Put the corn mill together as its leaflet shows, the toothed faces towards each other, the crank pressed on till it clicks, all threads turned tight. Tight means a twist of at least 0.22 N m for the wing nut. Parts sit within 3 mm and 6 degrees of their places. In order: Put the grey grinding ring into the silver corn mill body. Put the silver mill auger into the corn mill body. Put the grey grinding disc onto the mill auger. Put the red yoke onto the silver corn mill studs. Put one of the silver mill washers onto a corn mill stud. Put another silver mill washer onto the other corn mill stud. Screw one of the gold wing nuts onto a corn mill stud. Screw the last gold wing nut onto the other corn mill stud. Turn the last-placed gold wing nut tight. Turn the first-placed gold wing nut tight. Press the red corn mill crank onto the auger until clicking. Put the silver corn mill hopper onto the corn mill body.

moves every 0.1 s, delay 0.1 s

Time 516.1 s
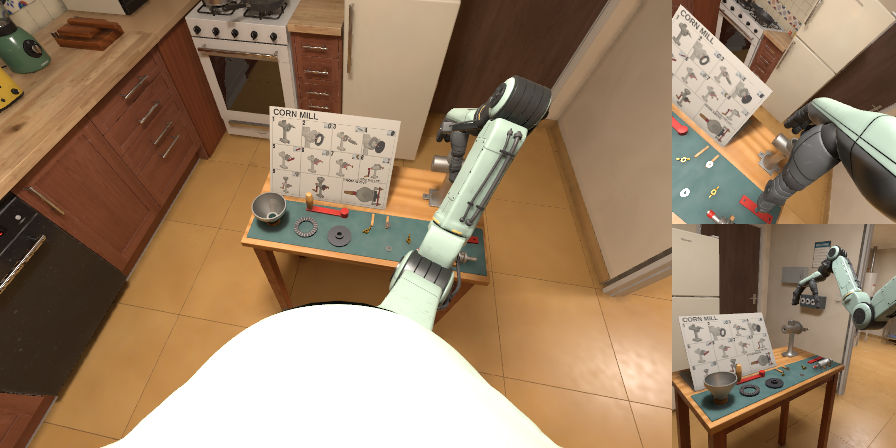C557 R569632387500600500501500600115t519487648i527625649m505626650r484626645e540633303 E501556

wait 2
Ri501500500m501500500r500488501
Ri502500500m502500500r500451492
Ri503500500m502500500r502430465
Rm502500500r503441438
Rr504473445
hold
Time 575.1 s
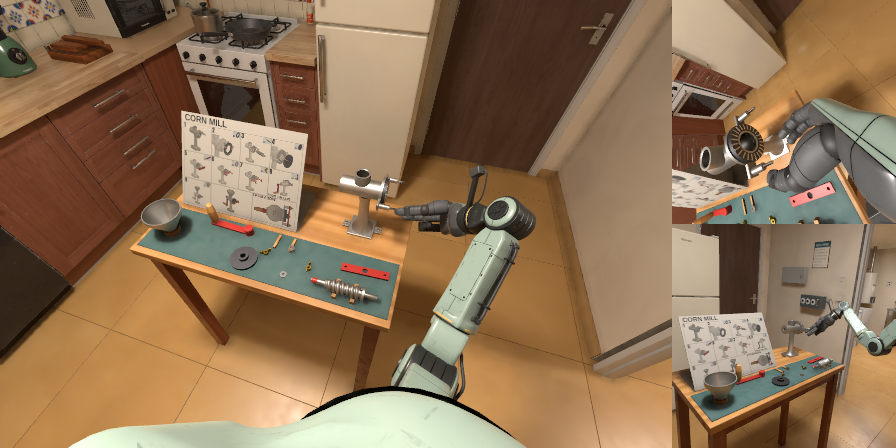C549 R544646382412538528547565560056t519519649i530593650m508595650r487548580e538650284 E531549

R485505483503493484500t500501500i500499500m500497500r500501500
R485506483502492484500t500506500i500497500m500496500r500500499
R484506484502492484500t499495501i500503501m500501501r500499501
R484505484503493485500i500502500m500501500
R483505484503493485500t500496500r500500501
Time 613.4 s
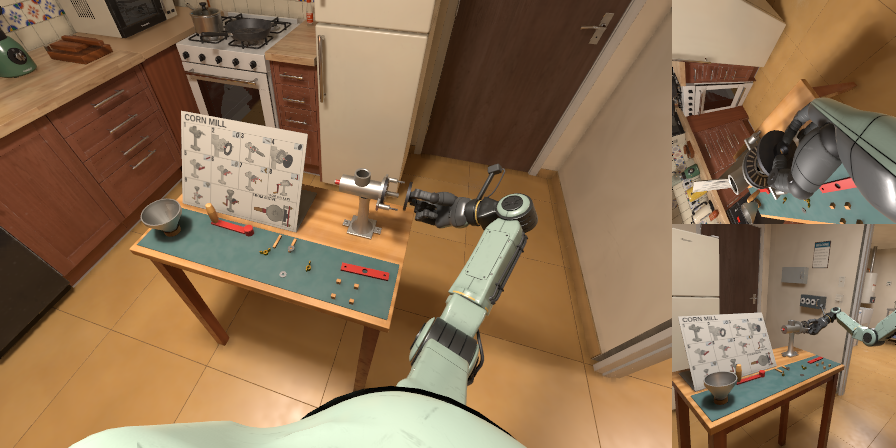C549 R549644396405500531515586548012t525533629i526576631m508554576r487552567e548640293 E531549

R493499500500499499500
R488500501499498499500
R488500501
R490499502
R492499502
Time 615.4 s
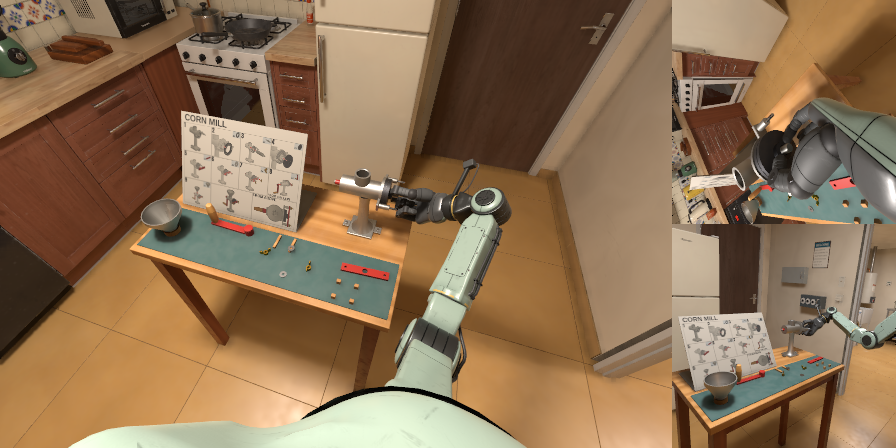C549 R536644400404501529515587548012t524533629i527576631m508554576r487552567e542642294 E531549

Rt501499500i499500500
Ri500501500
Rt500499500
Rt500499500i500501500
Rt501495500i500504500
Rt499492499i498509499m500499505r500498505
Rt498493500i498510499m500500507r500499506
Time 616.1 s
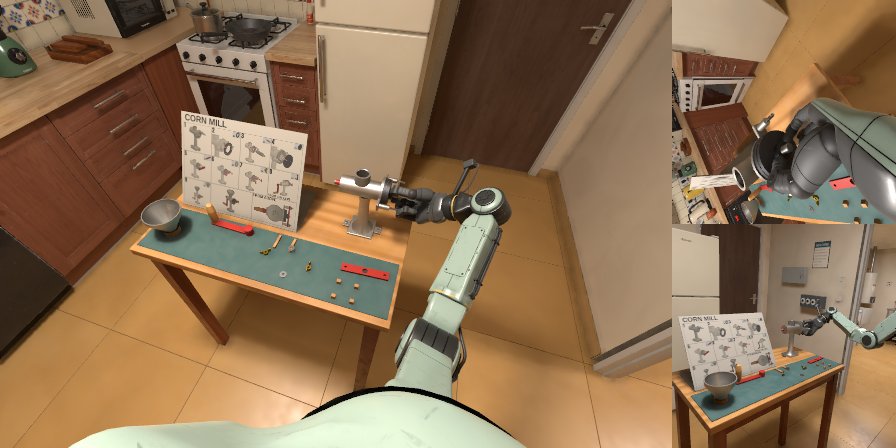C549 R536644400404501529515587548019t525529630i525580631m508554576r487552567e542642294 E531549

Rt498499499i498508499m500500507r500499506
Rt498503500i498501500m500500507r500499506
Ri499498500m500499506r500499505
Rt499502500i499497500r500498505
Ri500498500m500500502r500499503
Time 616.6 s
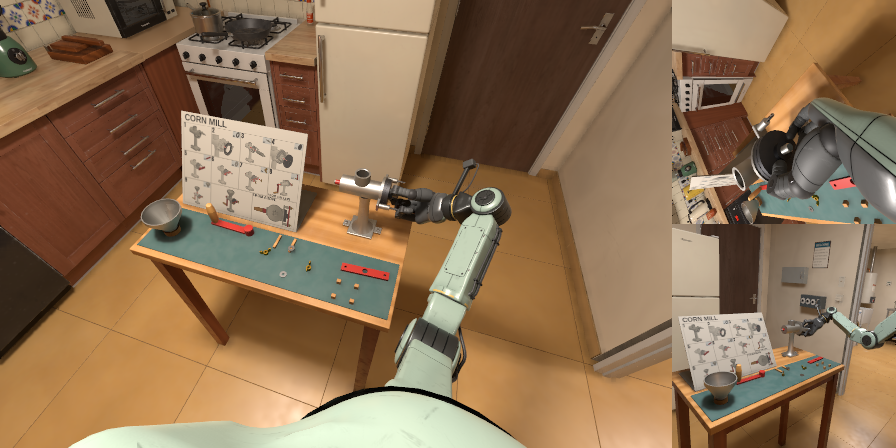C549 R536644400404501529515587548023t522527629i522587630m508552588r487549577e542642294 E531549

Rm500500501
R502500499t500501500i500498500
R507500498
R514500495t501505498i501494498m500500498r500500498
R524500492t500501500i500498500m500500501r500500501
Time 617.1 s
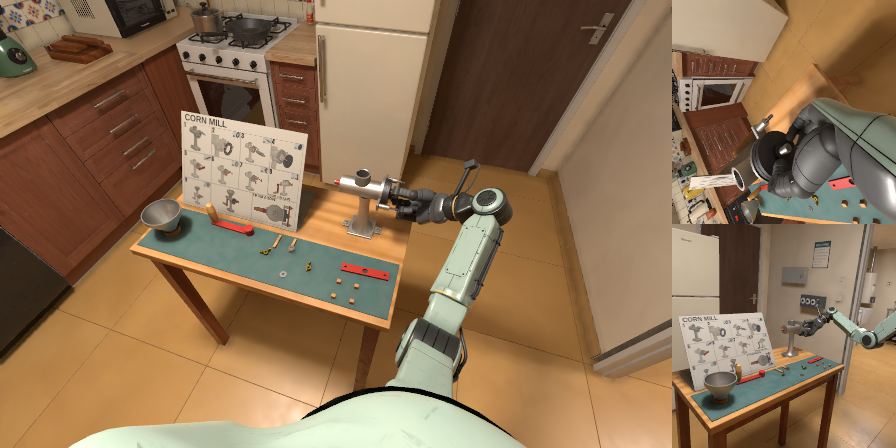C549 R538644399404501529515587548020t522528629i523584630m508552589r487548580e543642294 E531549

R529500489501499498500t500503499i500497499m499500500r500500499
R526502485502496494500t500499501i500502501m500500501r500500501
R517505484503494490500
R505507485505493487500
R495507485506493486500
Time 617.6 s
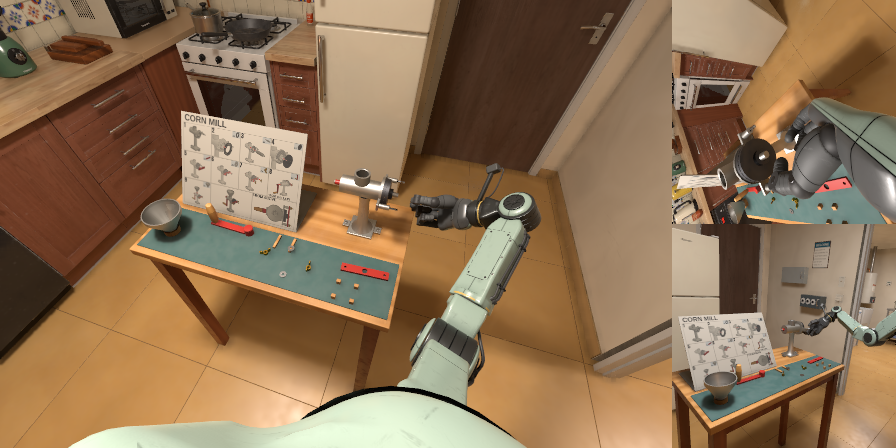C549 R550646391403510523521583552018t522530629i523582630m508552589r487548580e548641292 E531549

R492507486505493486500
R492508486505492486500
R492507486506492485500
R491507487505492485500
R490507487505492486500
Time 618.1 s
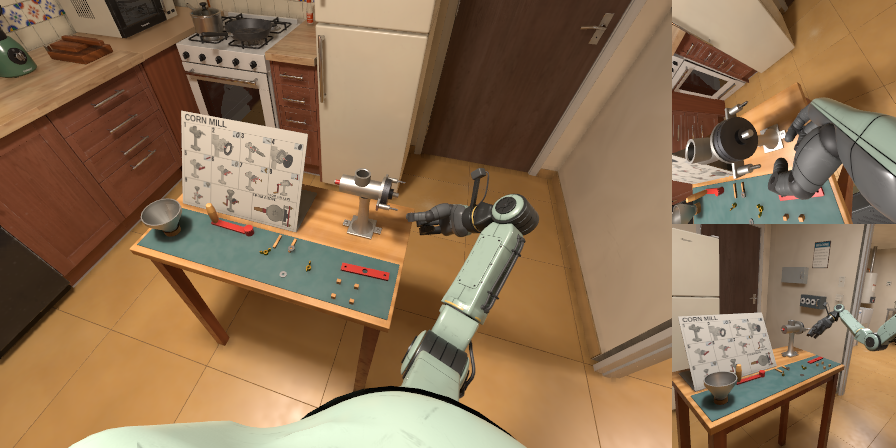C549 R546651383408536512535568565018t522530629i523583630m508552589r487548580e542646288 E531549

R489507487505492486500
R489507487505492486500
R489507488506492485500
R488507488505492485500
R486506488505492486500
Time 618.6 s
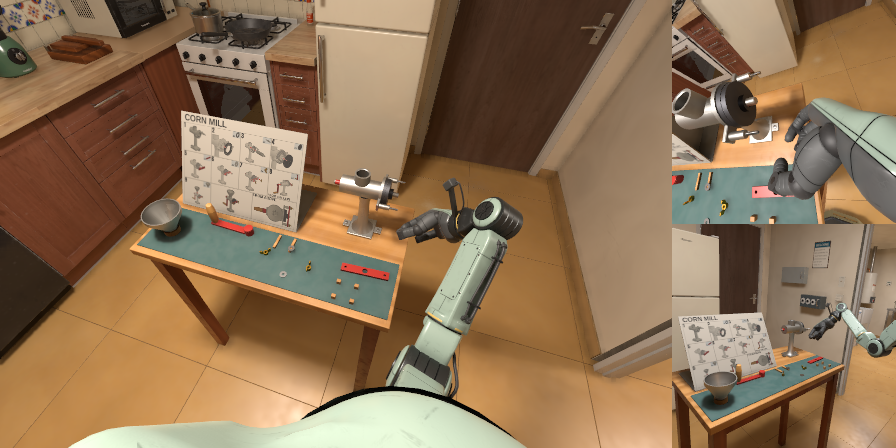C549 R541656375420560504541549577018t522530629i523583630m508552589r487548580e535652283 E531549

R486506489505492486500
R486506489505492486500
R487506490505492486500
R486506490505492485500
R485505490505493485500
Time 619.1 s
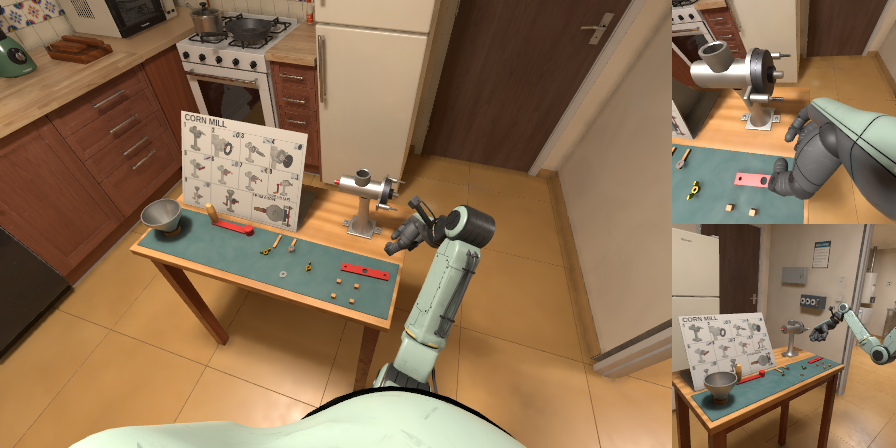C549 R534661369440580501540529587018t522530629i523583630m508552589r487548580e526657276 E531549

R485505491505493486500
R485505492505492486500
R485505493505492486500
R486505493505492486500
R487506494504493487500
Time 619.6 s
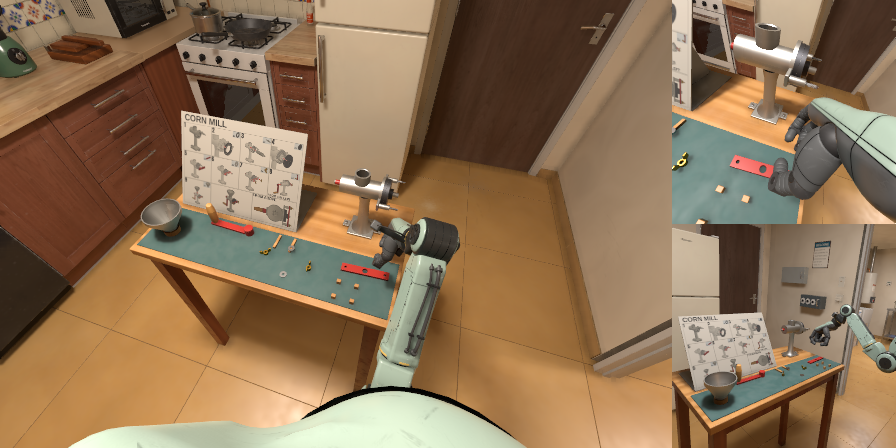C549 R527664364465594503532509594018t522530629i523583630m508552589r487548580e517662268 E531549

R489507495503494490500
R492509497503496493500
R496512499
R499510500
R500506499500500500500
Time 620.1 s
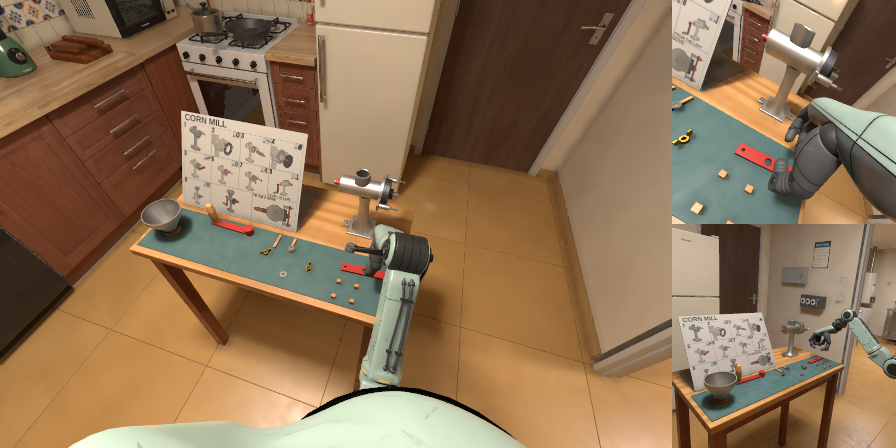C549 R523669363479598505526500597018t522530629i523583630m508552589r487548580e514664262 E531549

hold
hold
hold
hold
R500506501
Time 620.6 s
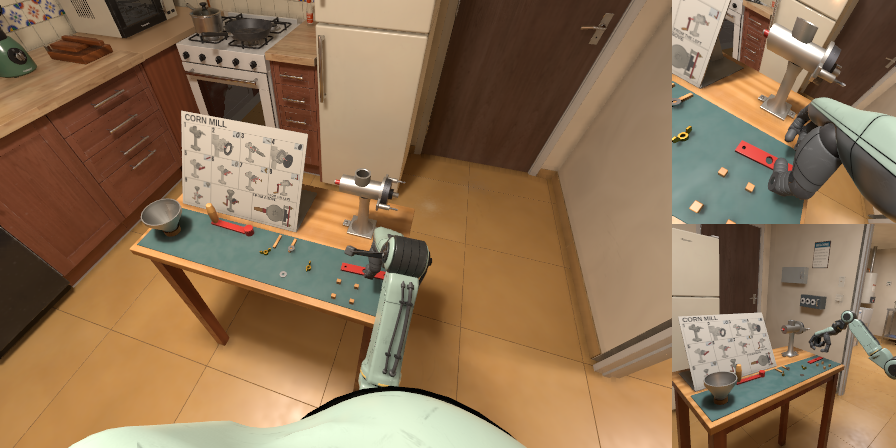C549 R523670363479598506526500597018t522530629i523583630m508552589r487548580e513664261 E531549

R500513501
R500521500
R500526500
R500523500
R500516500
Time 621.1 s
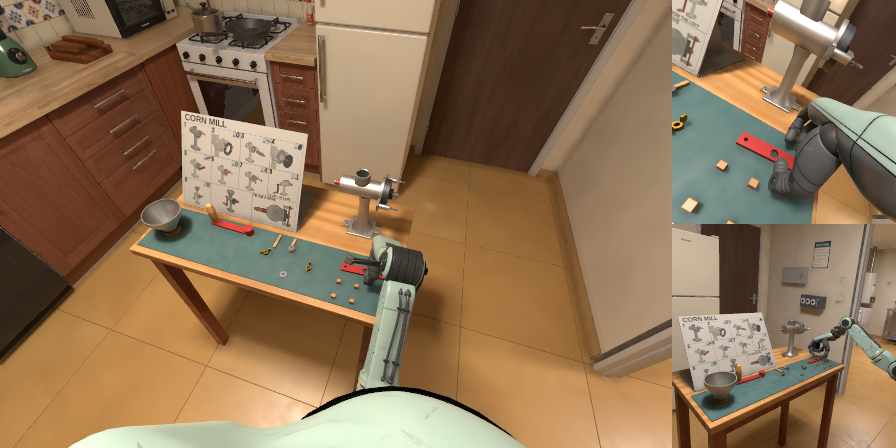C549 R523681363478598505526501597018t522530629i523583630m508552589r487548580e512665256 E531549

R500511500
R500508500
R500504500
hold
R500501499500499501500
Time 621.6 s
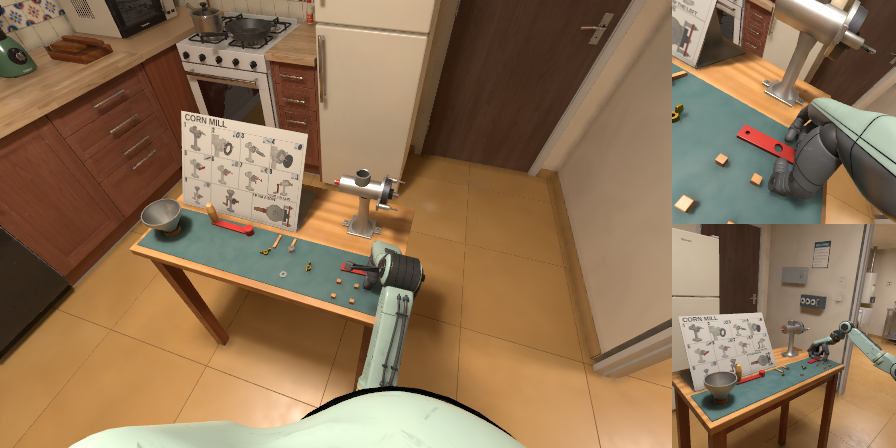C549 R523685363479598505526500597018t523530629i523583630m508552589r487548580e511665254 E531549

hold
R500500500500500500500
Rt500501500i500499500
R500501500t499505500i500496500
Rt500505500
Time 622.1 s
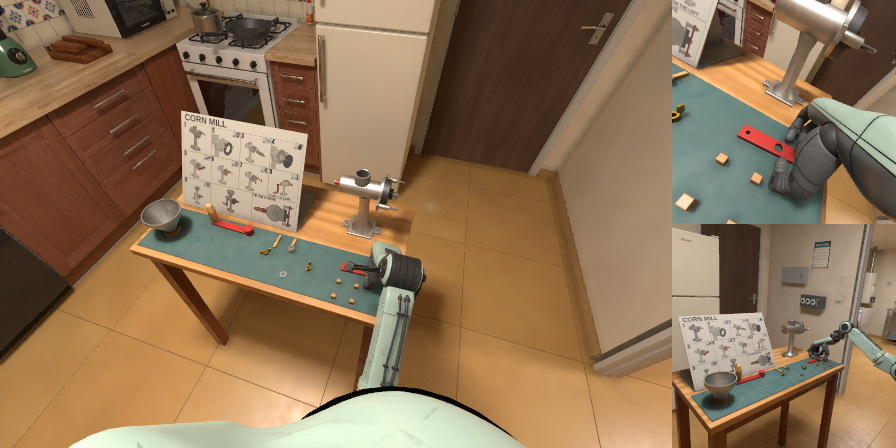C549 R523685363478597505525500597016t523531628i523581630m508552589r487548580e511665254 E531549

Ri500496500
Rt500502500i501496500
Rt500502500i501496500
R500500501t500502500i501496500
Rt500498500i500496500
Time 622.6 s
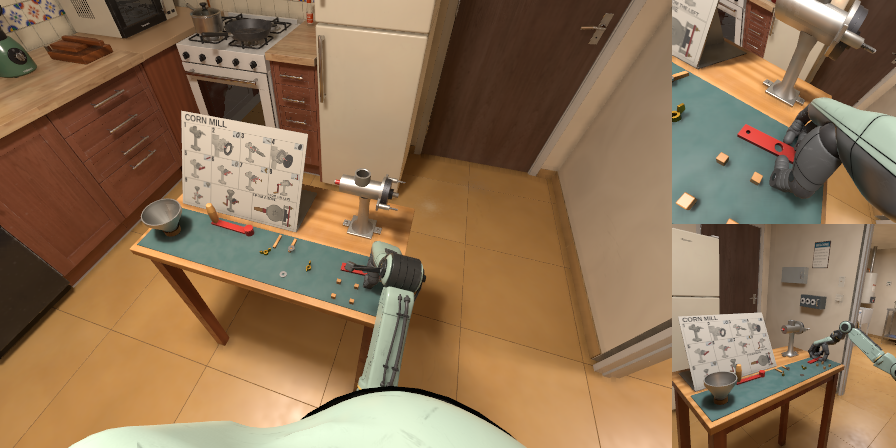C549 R523685363478597505525500597010t523535629i524575630m508552589r487548580e512665254 E531549

Rt500502499i500497499
Rt501511495i502491495m500500497r500500497
R500501500t502520492i503484491m500500496r500500496
Rt502521491i503482490
Rt502522490i503480489m500500496r500500497
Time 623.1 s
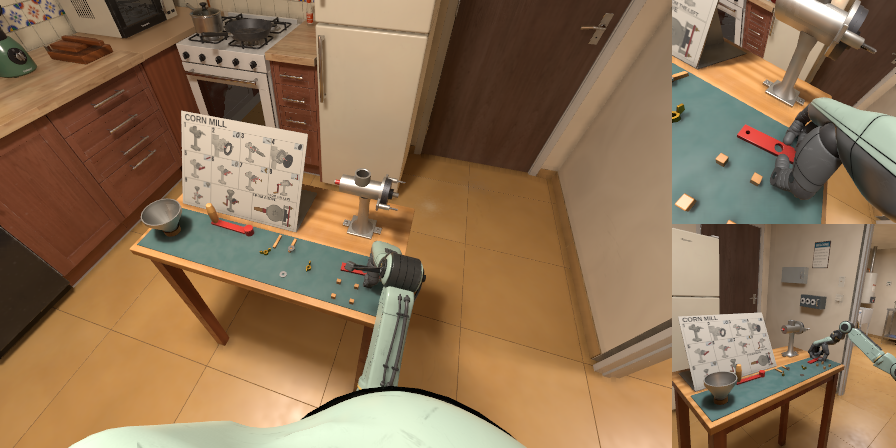C549 R523685363478597505525500597008t522536628i524574630m508552586r487548576e512665254 E531549

Ri504480489m500500496r500500497
Rm500500496r500500497
Rm500500496r500501497
Rm500500496r500501497
hold
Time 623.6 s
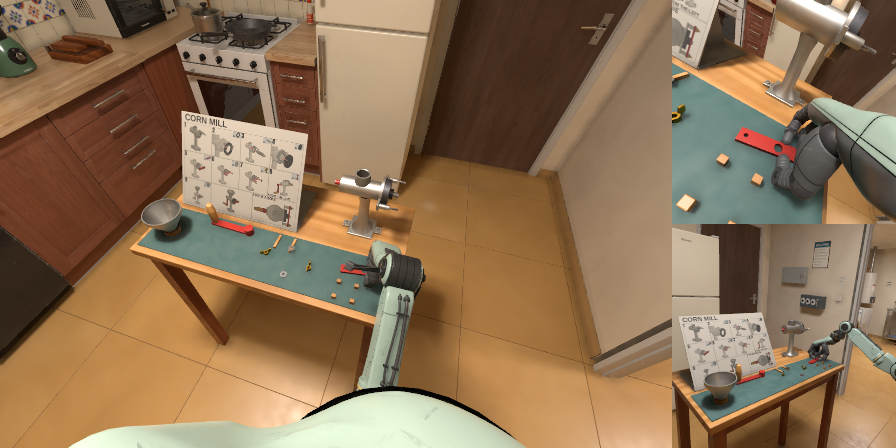C549 R523684363478597506525500597007t522537629i526574631m508552579r487549571e512665254 E531549

Rt504521489m500501497r500501497
R500500500
R501497500
R502492499m500501499r500502498
R501482500t503517492i501483490m500501499
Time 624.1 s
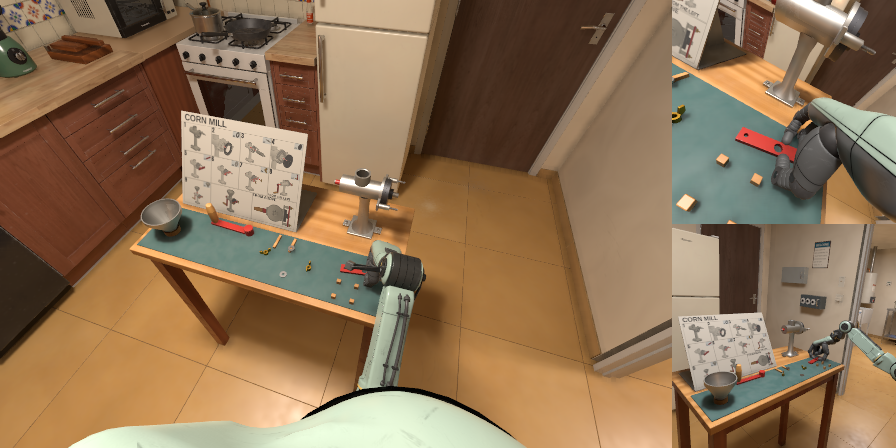C549 R523683363478597505525500597007t522537629i526574631m508554576r487551568e512665255 E531549

R501474501500501501500t503513494i500487493m500501498r500501498
R506474502499504505500t503511495i501488494
R511480503497507510500t502514493i502486492
R513488504496508513500t502516492i503485491m500500501r500500501
R515495505496509514500t501518491i503483490
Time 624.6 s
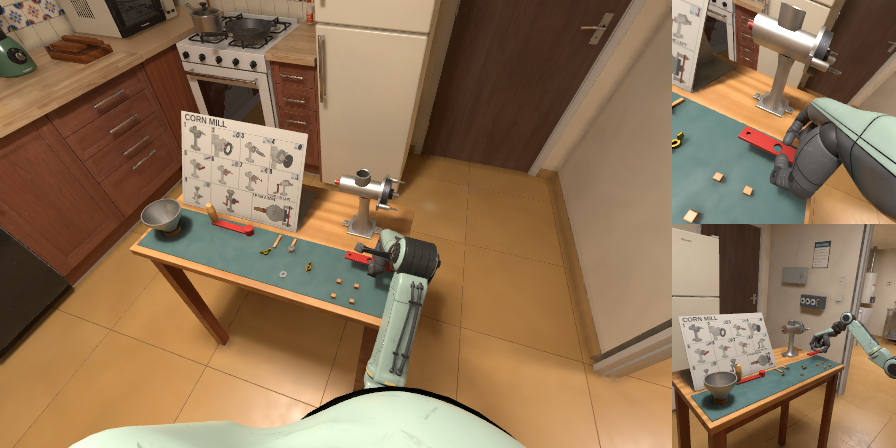C549 R527672364466594505533507594008t524537629i524574631m508555574r487552566e516663263 E531549

R515497505496510514500t502520490i504481489
R514497505496510514500t502521489i504480488
R514497505496510514500
R514497505495510514500
R514497505495510514500
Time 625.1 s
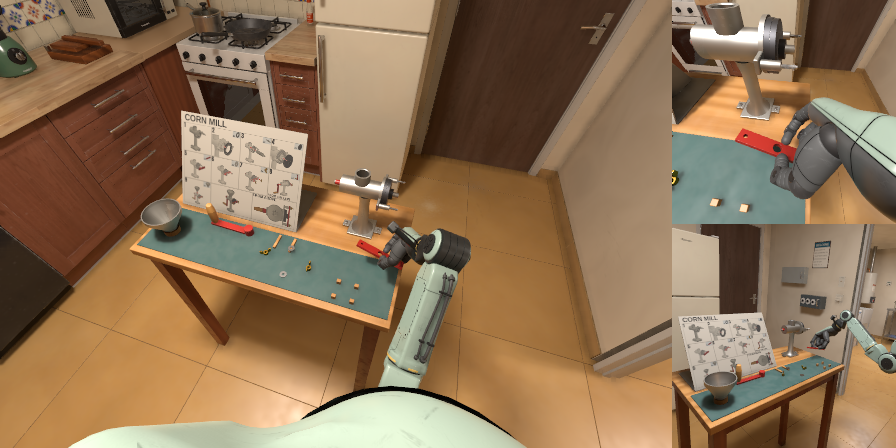C549 R534670367442581506546526585008t523537629i527574631m508555575r487552567e523661269 E531549

R513497505495510513500
R513496506495510513500
R513496506495511513500
R512496506494510513500
R511496506494510514500
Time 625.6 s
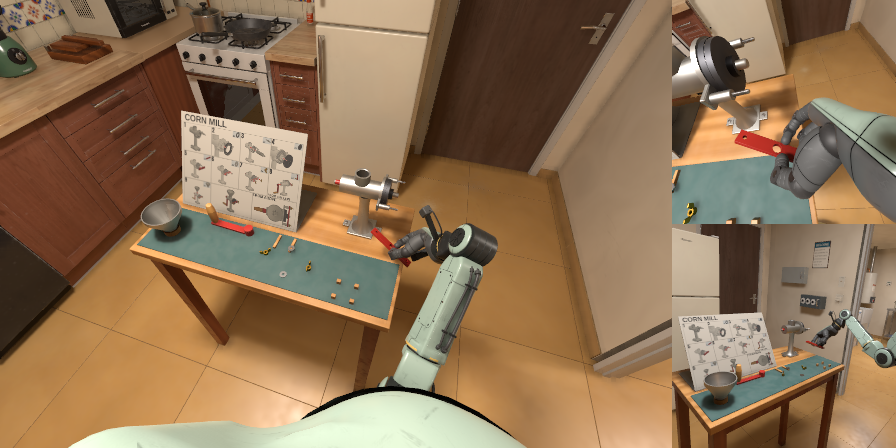C549 R540667371424564512552548571008t523537629i527574631m508555575r487552567e529658274 E531549

R511495507494510513500
R510495506494510513500
R509494507494510513500
R509494507493510513500
R509493508493509513500
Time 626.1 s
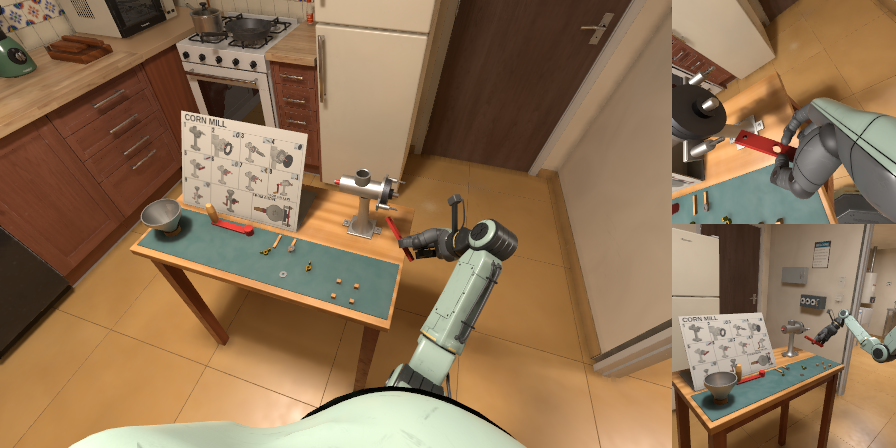C549 R545664375413545521548569553008t523537629i527574631m508555575r487552567e535654278 E531549

R508493508493509513500
R508492509493509513500
R507491509493509513500
R506489509492509513500
R505489509491509513500
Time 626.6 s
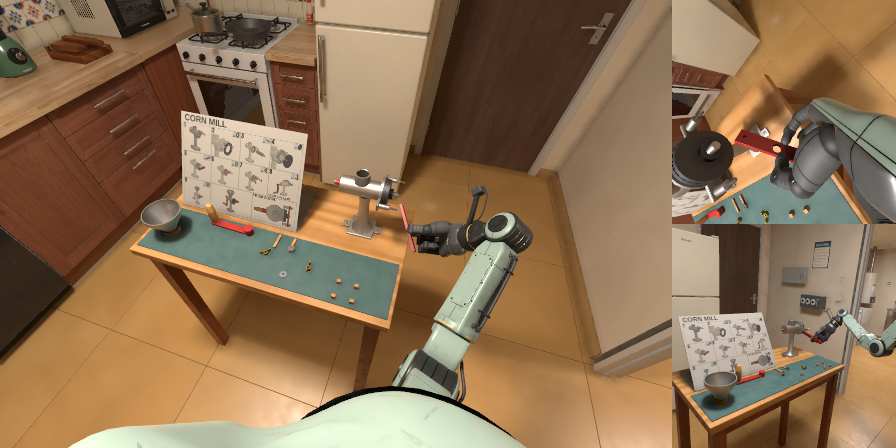C549 R549658380408525532535587534008t523537629i527574631m508555575r487552567e541649283 E531549

R505488511492508512500
R504487511492508512500t504521489i501479487
R503486511491508513500
R502485511491508513500
R501484512491507512500i504480488
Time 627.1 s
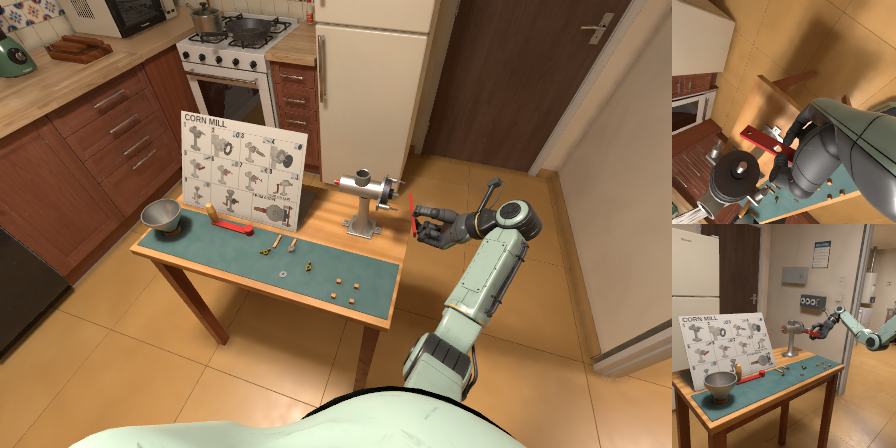C549 R551650387410508544516598514008t525537629i524574631m508555575r487552567e546644289 E531549

R500483512491507512500
R498486511492506510500
R495489509494504507500
R492493507497502504500i500479487
R491498504
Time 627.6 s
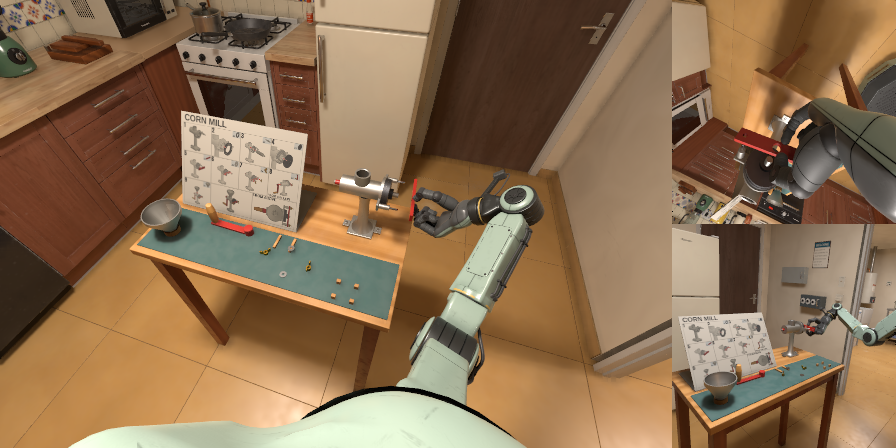C549 R549643393414500551500600500008t525537629i528574631m508555575r487552567e548639294 E531549

R494500502
R498499500500500500500
R500499500
hold
hold
hold
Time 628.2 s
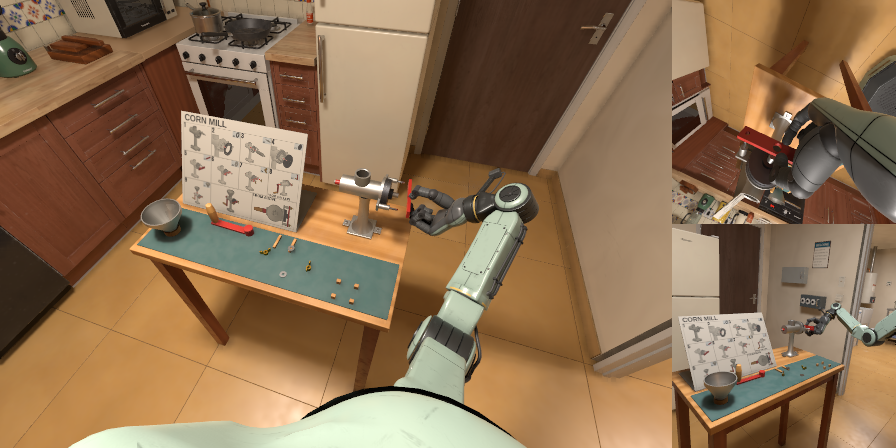C549 R547643394414500551500600500008t525537629i525574631m508555575r487552567e547640294 E531549

hold
R498499500501502500500
R497499500501503500500
R496499500502503500500
R495499500502504500500
R495500500502505501500
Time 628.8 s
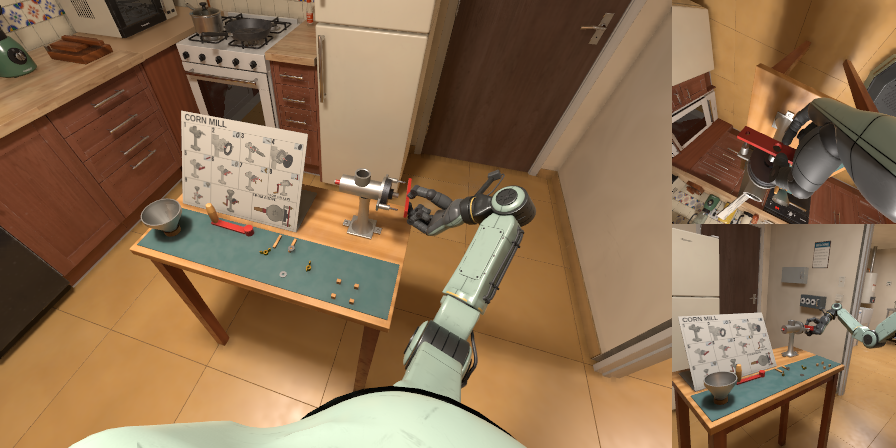C549 R546643394417499556500600502008t525537629i525574631m508555575r487552567e545643292 E531549

R496499500502504501500
R496499500502503500500
R497499501501503500500
hold
hold
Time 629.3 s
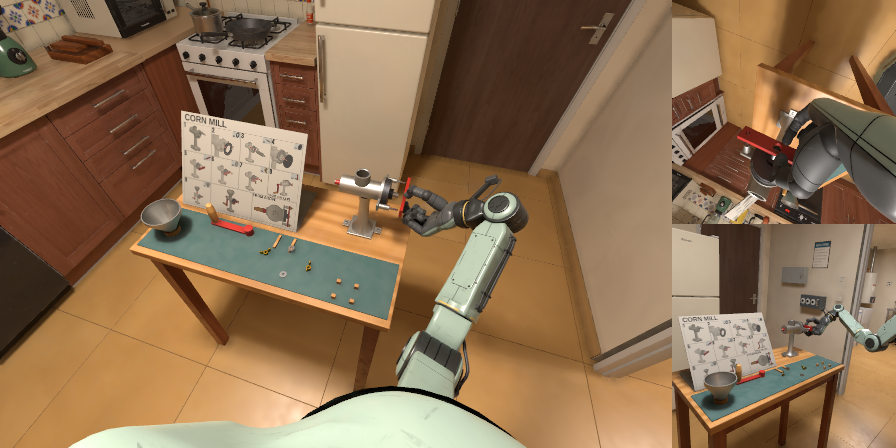C549 R544643395421497561499600504008t525537629i525574631m508555575r487552567e542646289 E531549

hold
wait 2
R499499500501500499500
R498500500
R496500501
R496499501
